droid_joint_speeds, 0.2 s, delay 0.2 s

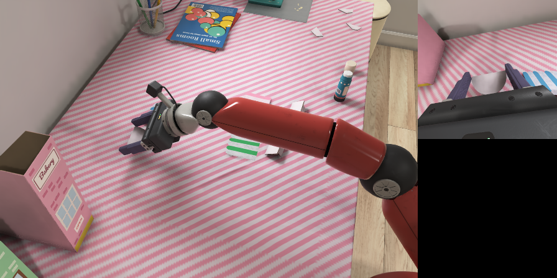R joints 19 36 18 58 6 33 160, 833 -73 60, 83 10 -55, 12 -99 0, 76. Torso joints 187. Camera 487 401 722, 20 -60 -77, -95 -31 -1

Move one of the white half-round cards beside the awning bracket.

[0.56, -0.39, 0.18, 0.66, 0.36, -0.23, -0.36, 0.33, 0.000]
